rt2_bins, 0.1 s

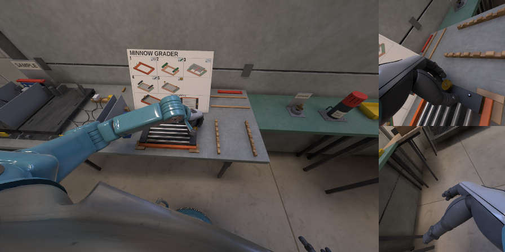R 212 -398 783, 84 22 -49, 0 -91 -42, 96, tips 15 -12 123, 21 106 124, 4 106 125. L 481 114 895, 1 0 -100, -94 34 -1, 52, tips 25 -9 124, 24 -75 126, 6 -76 126. Base. Head 18 52. Camera 135 24 1368, 58 19 -79, 32 -95 0

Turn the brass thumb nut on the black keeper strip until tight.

0 128 128 128 128 128 128 0 128 128 128 128 128 128 128 128 128 128 128 128 128 128 128 138 127 127 127 128 128 128 128 128 128 128 128 128 128 128
